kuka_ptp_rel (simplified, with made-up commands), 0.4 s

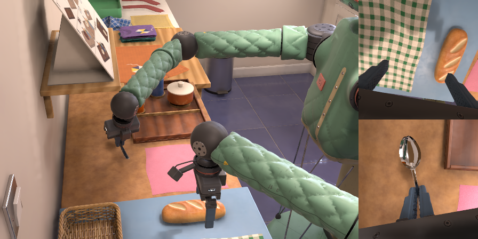R joints 85 19 -88 83 69 -104 133, 881 -16 53, 12 -34 -93, -95 -32 -1, 7. L joints 89 72 -81 116 93 -97 44, 667 429 162, 0 0 -100, 0 -100 0, 110. Torso joints 577. Base. Camera 851 1158 915, -13 -83 -55, -99 14 2

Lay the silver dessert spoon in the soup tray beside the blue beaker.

R: PTP_REL {A1 2.09, A2 10.03, A3 0.80, A4 12.26, A5 0.53, A6 0.31, A7 -7.77}
R: GRIP(0.2)
L: PTP_REL {A1 -0.15, A2 0.05, A3 -0.08, A4 -0.06, A5 -0.10, A6 0.19, A7 -0.12}
SET_torso({t1 1.6})
